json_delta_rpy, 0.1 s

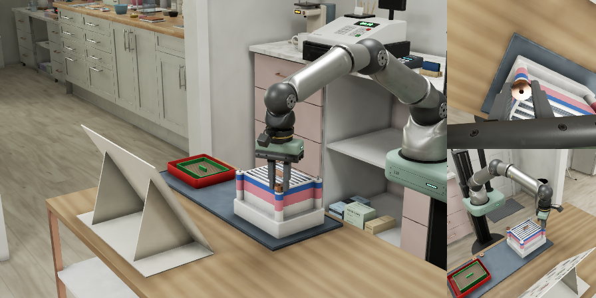R 715 97 152, 0 0 -100, 51 -86 0, 25. Base. Camera 1654 1273 771, -52 -79 -33, -83 56 -2

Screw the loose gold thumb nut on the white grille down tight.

{"arm": {"rotation": {"roll": 0.1, "pitch": -0.1, "yaw": -12.7}, "grip": 0.00}}
